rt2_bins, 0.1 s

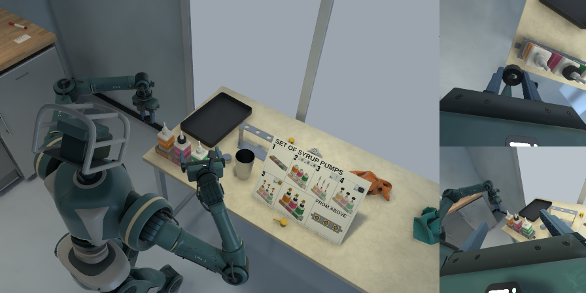R 320 -211 444, 64 73 -23, 75 -67 -3, 110. L 502 237 209, -1 0 -100, 13 -99 0, 39. Base. Camera -343 -767 1420, 55 39 -74, 59 -80 1

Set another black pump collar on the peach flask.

0 128 128 128 128 128 128 0 129 126 130 126 128 143 179 128 128 128
